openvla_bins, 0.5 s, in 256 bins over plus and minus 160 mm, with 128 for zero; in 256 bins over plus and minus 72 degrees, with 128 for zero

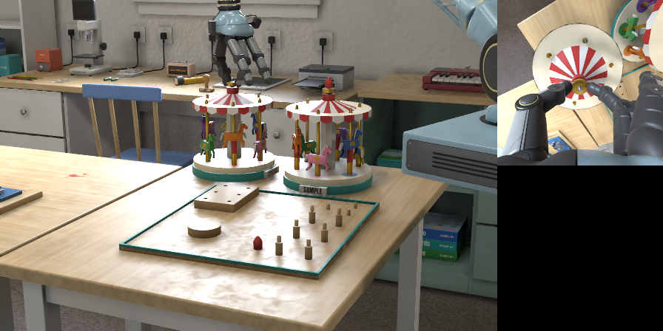R -42 -231 2085, 5 97 22, 60 15 -78, 26, tips 0 -26 175, 30 109 169, 0 23 178, -30 111 168. Base. Camera 575, -1 -97 -26

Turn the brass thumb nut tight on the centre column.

128 128 128 129 208 149 19 128 128 128 128 122 132 128 128 128 128 120 132 128 128 128
